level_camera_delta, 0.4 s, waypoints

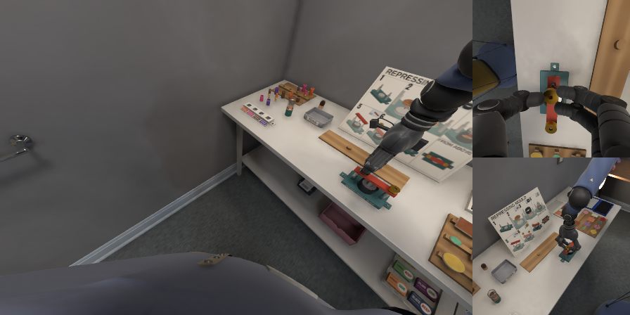R 457 445 317, -4 100 -6, 80 7 59, 17, tips 0 -22 159, 15 17 159, -15 16 159. Base. Camera 545, 0 77 63, 100 0 0

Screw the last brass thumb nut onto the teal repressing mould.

R501500501493500506485t500505497i500494497m500497499 B500500500
